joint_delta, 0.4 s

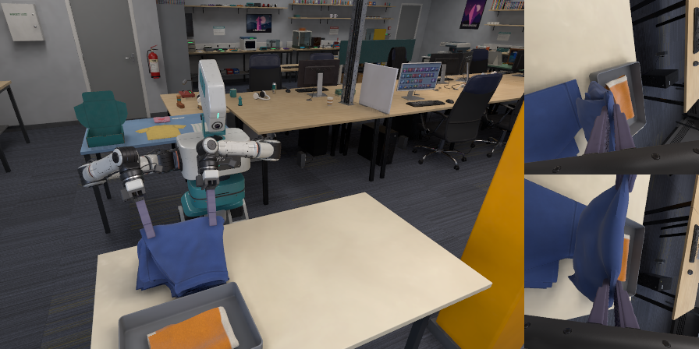R joints 108 63 -76 96 -92 84 -59, 572 -334 1032, 59 13 -79, 80 1 60, 10. L joints 110 -10 -79 63 -109 88 -21, 570 -140 1025, 59 -13 -79, 80 -3 60, 9. Torso joints 215. Base. Camera 1405 -305 1635, -82 34 -46, 37 93 1

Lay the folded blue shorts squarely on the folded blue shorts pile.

R472534497552494468515496 L481520484565485499553496 B500500500
